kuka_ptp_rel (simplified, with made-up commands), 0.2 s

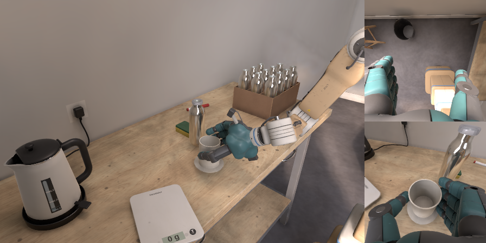R joints -6 25 123 -34 -103 157, 366 -559 987, 16 -83 -53, -97 -22 6, 70, tips 0 -52 180, 43 44 184, 14 44 184, -14 44 184, -43 44 184. L joints 50 13 58 15 -107 98, 654 241 950, 0 0 -100, 0 -100 0, 156, tips 0 97 180, 43 -93 183, 14 -93 183, -14 -93 183, -43 -93 183. Torso joints 605. Camera 967 -87 1513, -61 -63 -48, -71 70 -2

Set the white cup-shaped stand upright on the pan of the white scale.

R: PTP_REL {A1 2.61, A2 1.20, A3 1.91, A4 1.38, A5 -2.12, A6 -3.25}
R: GRIP(55.5)
L: PTP_REL {A1 0.02, A2 0.01, A3 -0.07, A4 0.01, A5 0.04, A6 -0.02}
